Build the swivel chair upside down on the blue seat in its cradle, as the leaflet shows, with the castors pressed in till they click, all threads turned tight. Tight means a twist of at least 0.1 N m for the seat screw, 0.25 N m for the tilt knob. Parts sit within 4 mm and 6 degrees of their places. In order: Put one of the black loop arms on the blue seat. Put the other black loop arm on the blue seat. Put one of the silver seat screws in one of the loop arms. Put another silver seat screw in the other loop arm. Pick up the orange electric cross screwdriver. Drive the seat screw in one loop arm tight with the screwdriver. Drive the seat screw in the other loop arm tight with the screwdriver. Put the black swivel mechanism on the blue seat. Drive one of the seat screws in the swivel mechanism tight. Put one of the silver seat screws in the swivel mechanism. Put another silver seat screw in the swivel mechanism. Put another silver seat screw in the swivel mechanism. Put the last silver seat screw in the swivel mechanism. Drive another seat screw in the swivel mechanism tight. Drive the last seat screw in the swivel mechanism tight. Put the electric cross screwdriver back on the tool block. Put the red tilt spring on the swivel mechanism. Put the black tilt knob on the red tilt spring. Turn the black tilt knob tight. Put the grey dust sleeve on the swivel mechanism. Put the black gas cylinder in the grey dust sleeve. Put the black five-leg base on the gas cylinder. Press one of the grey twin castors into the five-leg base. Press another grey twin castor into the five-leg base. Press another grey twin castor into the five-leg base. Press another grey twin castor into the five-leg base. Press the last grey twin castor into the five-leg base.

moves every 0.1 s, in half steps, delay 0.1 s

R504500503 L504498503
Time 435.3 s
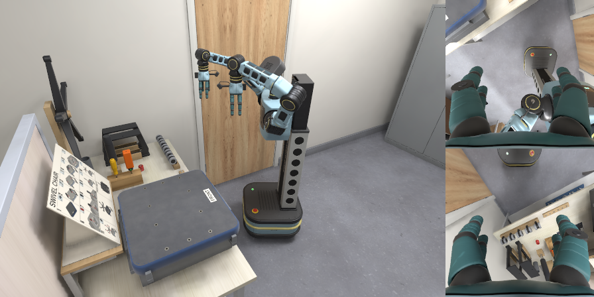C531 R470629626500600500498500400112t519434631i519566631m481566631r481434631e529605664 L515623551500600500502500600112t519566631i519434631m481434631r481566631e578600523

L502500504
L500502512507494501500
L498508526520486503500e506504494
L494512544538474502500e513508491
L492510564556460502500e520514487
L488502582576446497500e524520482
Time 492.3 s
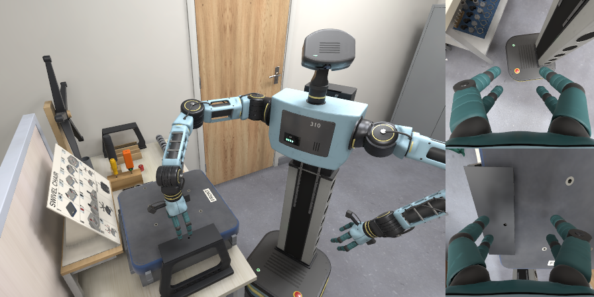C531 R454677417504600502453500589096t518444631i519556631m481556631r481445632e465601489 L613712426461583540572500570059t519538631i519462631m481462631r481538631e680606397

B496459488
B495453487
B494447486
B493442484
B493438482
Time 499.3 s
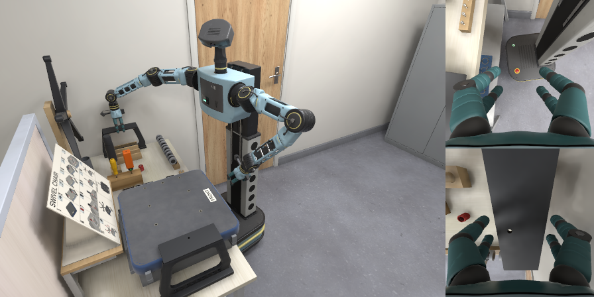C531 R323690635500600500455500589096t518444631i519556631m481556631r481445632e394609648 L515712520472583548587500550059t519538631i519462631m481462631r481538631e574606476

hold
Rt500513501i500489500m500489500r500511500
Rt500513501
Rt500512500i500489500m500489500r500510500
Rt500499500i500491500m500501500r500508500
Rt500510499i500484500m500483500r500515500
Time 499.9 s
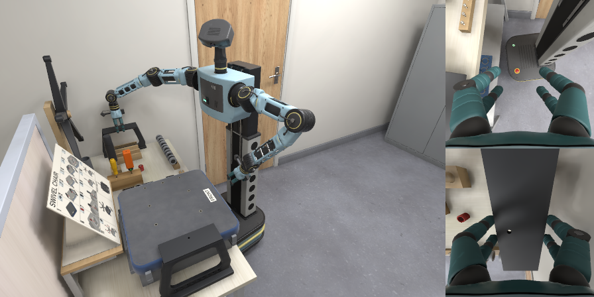C531 R322690635500600500455500589077t518454631i519547631m481548631r481454632e394609648 L515712521472583548587500550059t519538631i519462631m481462631r481538631e574606476

Rt500523498i500466496m500464496r500533496
Rt500533494i500452489m500450488r500547489
Rr500546488
Ri500452488
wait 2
R502484499
R502470499
R502456499
R504444500
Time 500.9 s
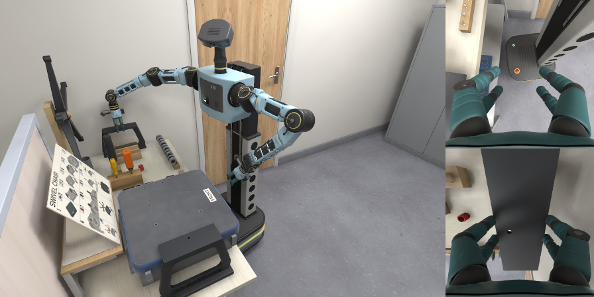C531 R322688634500600500455500589074t518456631i519547631m481547632r481456632e394608649 L515712521473583548587500550059t519538631i519462631m481462631r481538631e574606476

R504426500
R506410499500502500500
R511396496500508500500
R523388488502514499500
R545386473502518499500
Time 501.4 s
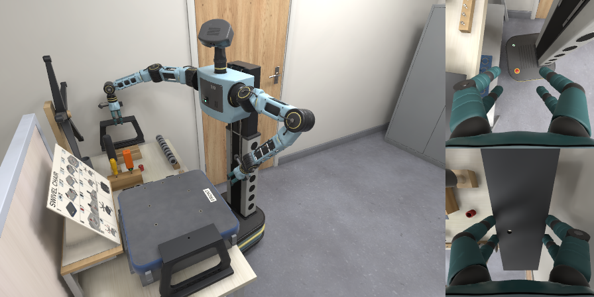C531 R323672634500600499457500590074t518456631i519547631m481547632r481456632e397603655 L515712521473583548587500550059t519538631i519462631m481462631r481538631e574606476

R565388460502518499500
R581392449500518500500
R593400440500516500500
R598408433501514497500
R602416428501512497500
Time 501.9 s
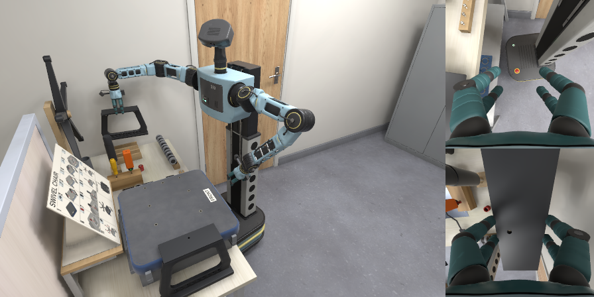C531 R337651625499600500468500595074t518456631i519547631m481547632r481456632e404600665 L515712521473583548587500550059t519538631i519462631m481462631r481538631e574606476

R604424423501512497500
R604428420501510497500
R607434416501508497500
R606436415501506497500e493482488
R606442410499506498500e487472480
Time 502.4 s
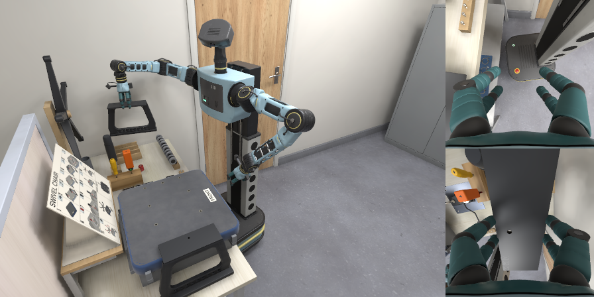C531 R359635607499600500476500597074t518456631i519547631m481547632r481456632e405599666 L515712520473583548587500550059t519538631i519462631m481462631r481538631e574606476

R605446408
R604450407501504497500
R604454402
R602458399
R600464395
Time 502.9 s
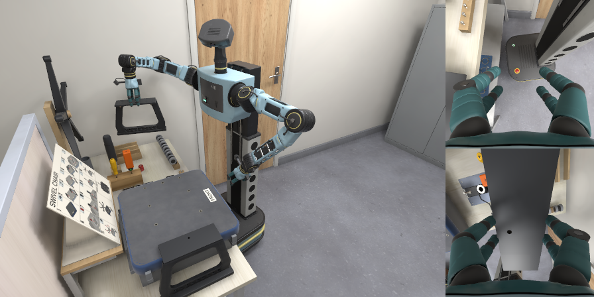C531 R380626588499600500479500598074t518456631i519547631m481547632r481456632e400592658 L515712520472583548587500550059t519538631i519462631m481462631r481538631e574606476

R599470393
R597474390499498498500e472446411
R596480388e476446402
R592486386499496498500e482446391
R589494383500494500500e486452382
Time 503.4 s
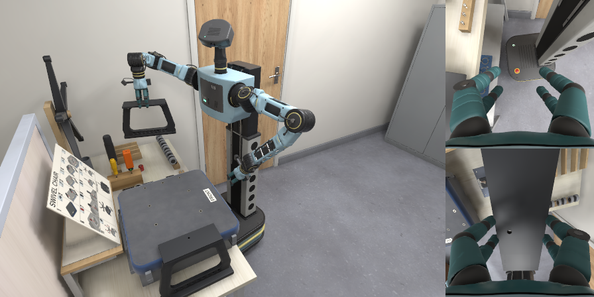C531 R397621568500600500478500598074t518456631i519547631m481547632r481456632e394581640 L515712520472583548587500550059t519538631i519462631m481462631r481538631e574606476

R585504380499492498500e494460376
R581516378499490498500e500470370
R577528378499490498500e506482369
R569542380497488499500e511494371
R563556386497486499500e516508375
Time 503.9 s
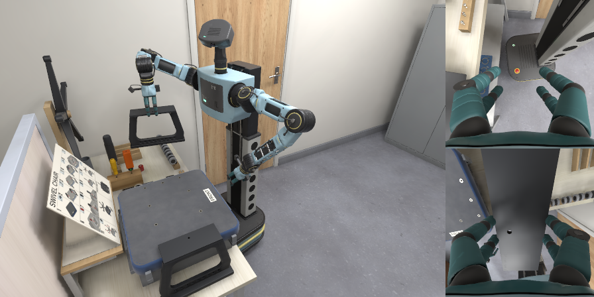C531 R413624543500600501473499596074t518456631i519547631m481547632r481456632e394575614 L515712520472583548587500550059t519538631i519462631m481462631r481538631e574606476

R554576395497482499500e517522386
R544592405497482499500e519534396
R532604425498482501500
R522608445498482501500
R514598467498484501500
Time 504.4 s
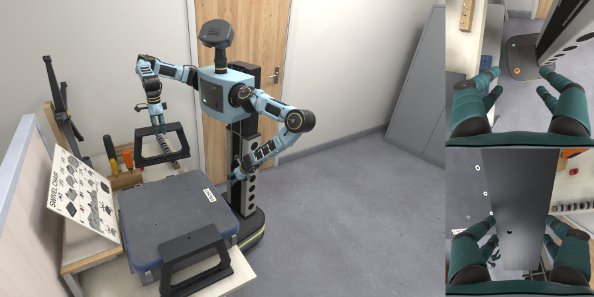C531 R422644522500600500460499592074t518456631i519547631m481547632r481456632e397582594 L515712520472583548587500550059t519538631i519462631m481462631r481538631e574606476

R509580484499488498500
R506556494
R503536501500496500500
R501518502
hold
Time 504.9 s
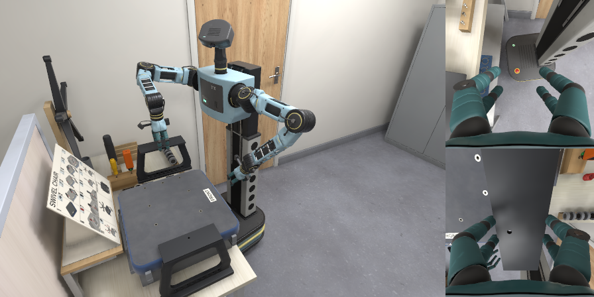C531 R423656519500600500455500589074t518456631i519547631m481547632r481456632e397588590 L515712520472583548587500550059t519538631i519462631m481462631r481538631e574606476

hold
hold
R502496504
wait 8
R498496505
hold
hold
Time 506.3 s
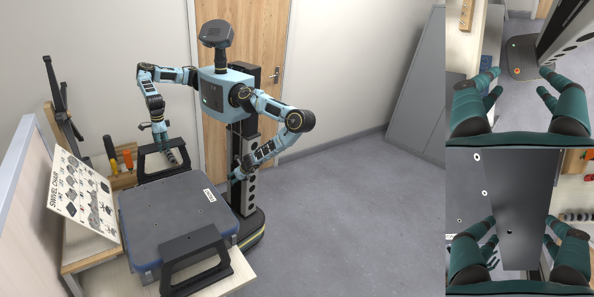C531 R423657519500600500455500589074t518456631i519547631m481547632r481456632e397588590 L515712520472583548587500550059t519538631i519462631m481462631r481538631e574606476

R500496504
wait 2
R502502478
R501508456
R501512436
R502512428500500500500
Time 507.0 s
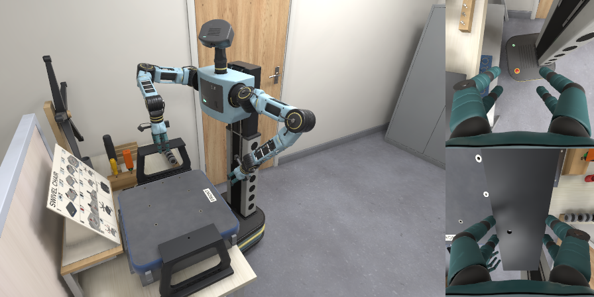C531 R423658515500600500455500589074t518456631i519547631m481547632r481456632e399590585 L515712520472583548587500550059t519538631i519462631m481462631r481538631e574606476

R501512427
R501514427499500498500
R502514428
R502518433
R503530451
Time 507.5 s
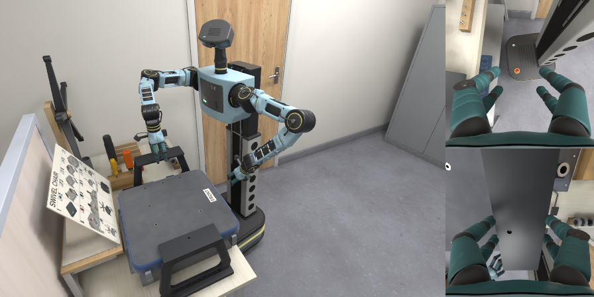C531 R423662498502600501455500589074t518456631i519547631m481547632r481456632e408595572 L515712520472583548587500550059t519538631i519462631m481462631r481538631e574606476

R501544472
R500556488
R499562498
R501564502
R502564504
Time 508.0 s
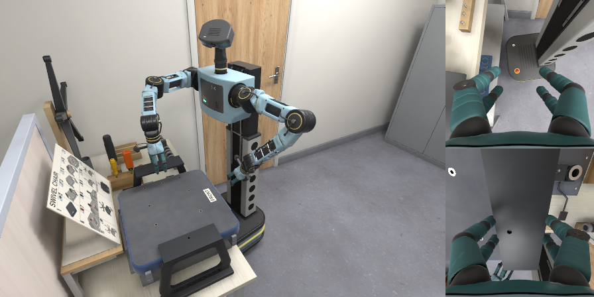C531 R423674494502600500455500589074t518456631i519547631m481547632r481456632e412602568 L515712520472583548587500550059t519538631i519462631m481462631r481538631e574606476

R500560504
R502556504
R500542504
R502530504
R500518504
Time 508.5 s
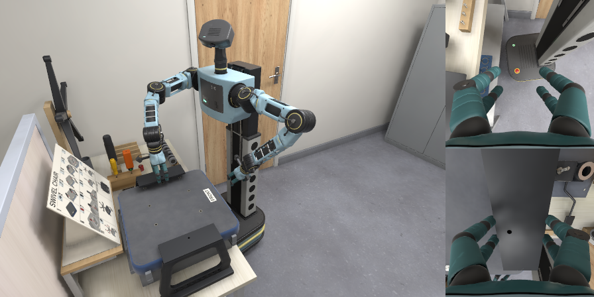C531 R423684494502600500455501589074t518456631i519547631m481547632r481456632e414609567 L515712520472583548587500550059t519538631i519462631m481462631r481538631e574606476

R501512502
R499510503
R502510504
R500508504
R502506504
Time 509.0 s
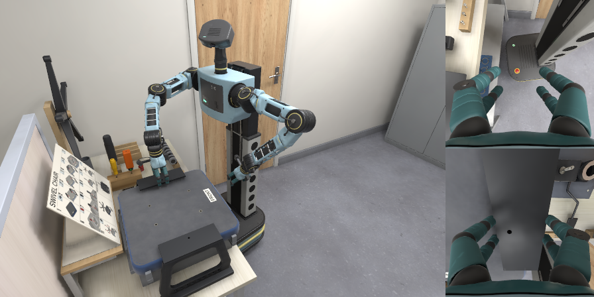C531 R423688494502600500455501589074t518457631i519547631m481547632r481456632e415610567 L515712520472583548587500550059t519538631i519462631m481462631r481538631e574606476

R502504504
hold
hold
hold
hold
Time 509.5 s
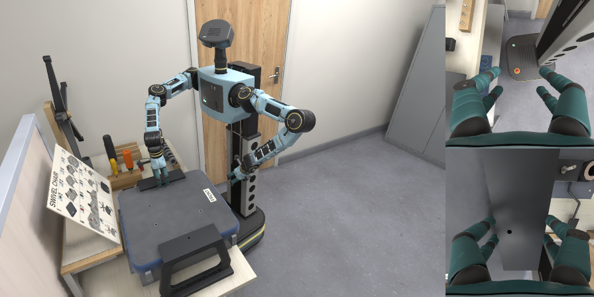C531 R423689494502600500455501589075t518456631i519547631m481547631r481456632e415611567 L515712520472583548587500550059t519538631i519462631m481462631r481538631e574606476

Rt500516499i500474498m500474497r500523497
Rt500499500i500499500m500499500r500499500
Rt500498500i500502500m500502500r500498500
Rt500496500i500504500m500504500r500496500
Rt500489500i500509500m500509500r500491500
Ri500510500m500510500r500489500
Rt500494500i500504500m500505500r500493500
R499496503m500500499
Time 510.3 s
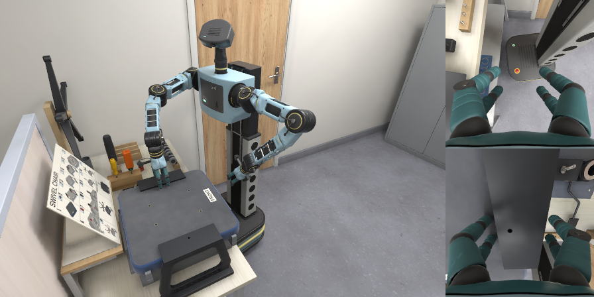C531 R423689494501600500455500589096t518445631i519557631m481557632r481446632e415611567 L516712520472583548587500550059t519538631i519462631m481462631r481538631e574606476

R499482503
R500468504
R500462504m500499500r500500499
R502464504
hold
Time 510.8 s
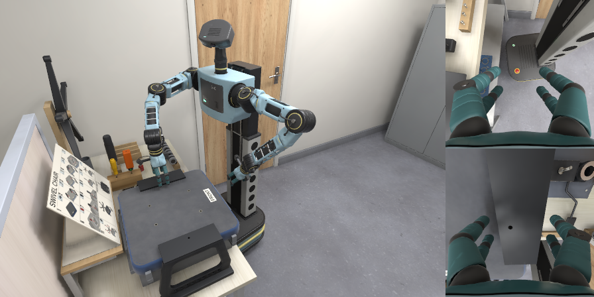C531 R423685494501600500455500589095t518444631i519556631m481555631r481445631e414608567 L515712520472583548587500550059t519538631i519462631m481462631r481538631e574606476

hold
hold
hold
R500490525501494497500t500506500i500495499m500494500r500507500
R500482550502490495500t500512500i500489499m500488500r500513500
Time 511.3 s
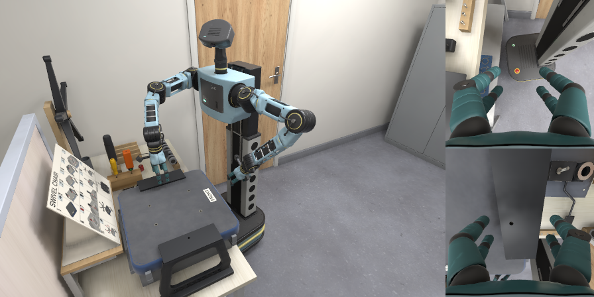C531 R423682495502600501454500589089t518448631i519553631m481552631r481448631e413607568 L515712520472583548587500550059t519538631i519462631m481462631r481538631e574606476

R502474583503484494500t500512500i500489500m500488500r500513500e438466557
R505470609505480493500t500512500i500488500m500488500r500513500e431460574
R514476629507474492500t500512500i500487500m500488500r500512500e431460586
R526486639507472492500t500512500i500488500m500488500r500512500
R541508637507472492500t500512500i500488500m500488500r500512500
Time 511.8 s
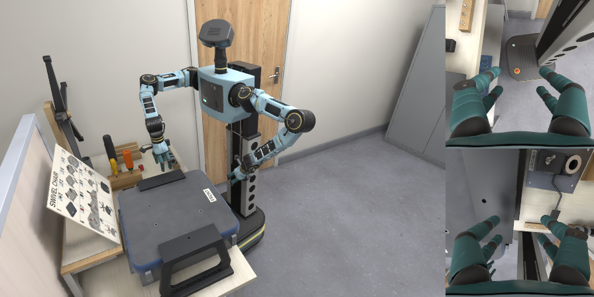C531 R426678518506600503440501580052t518467631i519535631m481534631r481467631e399600583 L515712520472583548587500550059t519538631i519462631m481462631r481538631e574606476

R555532630506474494500t500512500i500488500m500488500r500512500
R567560614504476498500t500512500i500488500m500488500r500512500
R575582596502480499500t500505500i500488500m500489500r500510500
R578598576498484501500t500505500i500495500m500495500r500505500
R577610561496486502500t500503500i500495500m500495500r500504500
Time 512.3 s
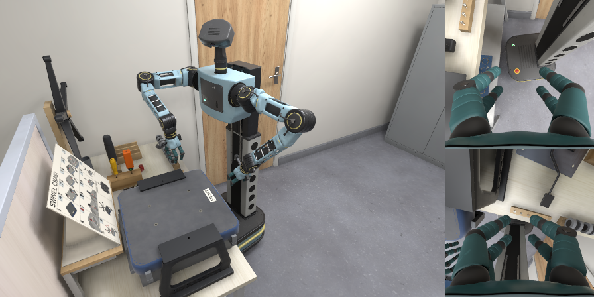C531 R438690537506600505430500571026t518479631i519521631m481521631r481480631e395603591 L515712520472583548587500550059t519538631i519462631m481462631r481538631e574606476

R573618549496490505500t500504499i500495499m500495499r500505499
R567624539496492505500t500510497i500485495m500485495r500515495
R559626529494494506500t500504499i500495498m500495498r500505498
R548626521493494504500t500498501i500502501m500503501r500497501e542578464
R535614515493494504500
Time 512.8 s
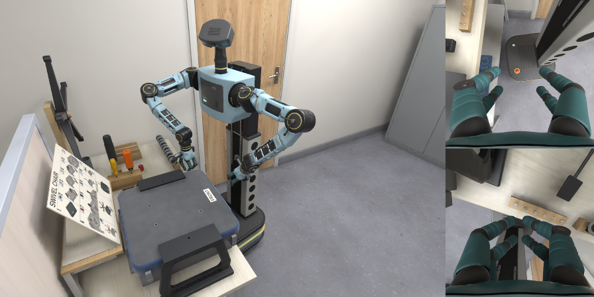C531 R452718545502600503425500566014t518484630i519515630m481514630r481486630e401618583 L515712520472583548587500550059t519538631i519462631m481462631r481538631e574606476

R524596510493496504500
R512570505
R505546504e513542507
R501526502
hold
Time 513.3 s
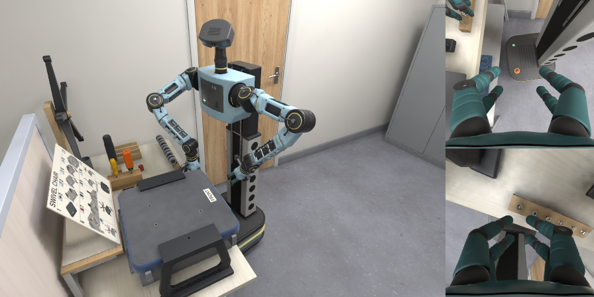C531 R454730545500600501424500565019t518482631i519518631m481518631r481483631e406628582 L515712520472583548587500550059t519538631i519462631m481462631r481538631e574606476

hold
hold
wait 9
R496510497
R493520492498498501500e506520506
R492524490e508528510
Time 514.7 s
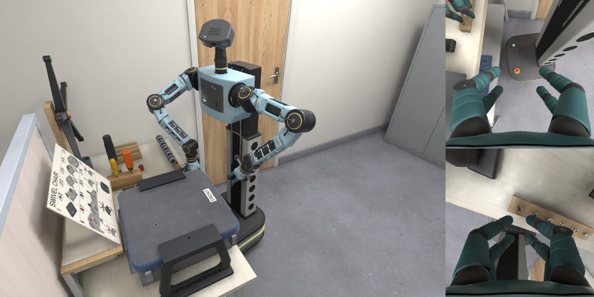C531 R453732544500600500424500565019t518482631i519518631m481518631r481483631e406630582 L515712520472583548587500550059t519538631i519462631m481462631r481538631e574606476

R492522493e505528513
R495520498e506522511
R497518499
R498518501
R500516500
